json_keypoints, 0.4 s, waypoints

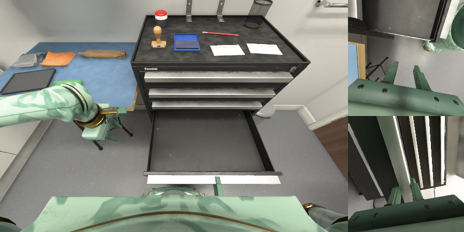R 225 -192 636, 100 -2 1, -1 0 100, 24. L 375 222 817, 7 -8 -99, -100 6 -7, 41. Base. Head 0 58. Camera 191 0 1232, 53 0 -85, 0 -100 0
{"right": {"points": [104.6, -189.4, 635.0, 224.7, -192.0, 613.8, 224.4, -192.0, 657.7]}, "left": {"points": [366.3, 231.9, 936.3, 344.3, 224.3, 814.7, 404.8, 220.7, 819.2]}, "base": [0.0, 0.0, 0.000], "head": [-0.001, 1.013]}

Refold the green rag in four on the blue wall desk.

{"right": {"points": [104.3, -190.7, 635.2, 224.4, -191.9, 601.5, 224.2, -192.2, 669.4]}, "left": {"points": [366.9, 231.9, 935.8, 344.7, 224.7, 814.3, 405.1, 220.2, 818.7]}, "base": [0.0, -0.4, 0.000]}
